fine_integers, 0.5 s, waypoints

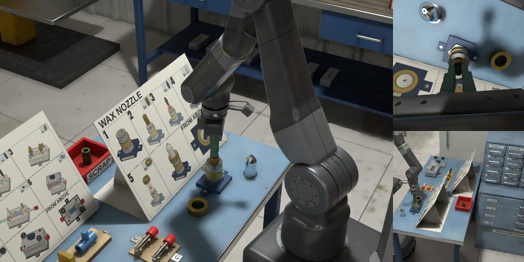R 426 -93 116, 0 0 -100, -54 84 0, 11. Base. Camera -357 892 1083, 53 -62 -58, -76 -65 -1
42555,-9331,11649,8870,-30114,-17,1065,0,0,0

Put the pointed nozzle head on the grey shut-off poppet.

42472,-9293,11624,8872,-30122,-17,2965,-4,-5,0
